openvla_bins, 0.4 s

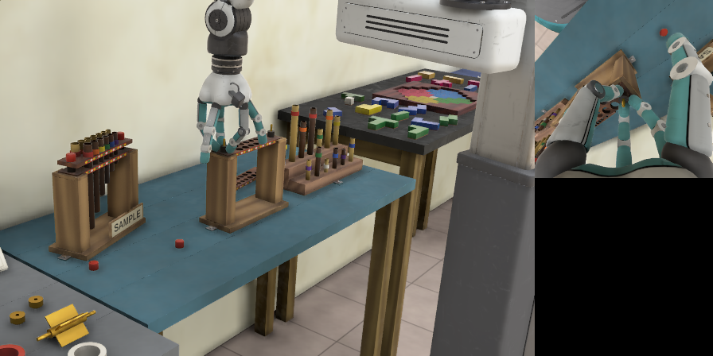R -87 -67 1435, -5 94 34, -79 -25 56, 14, tips 0 -15 146, 89 -29 145, 9 12 147, -9 13 147, -89 -29 145. Base. Camera 1223, 5 -94 -34

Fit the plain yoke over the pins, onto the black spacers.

128 124 127 128 128 128 33 128 127 128 139 125 122 130 130 128 127 129 128 118 125 122 128 128 128
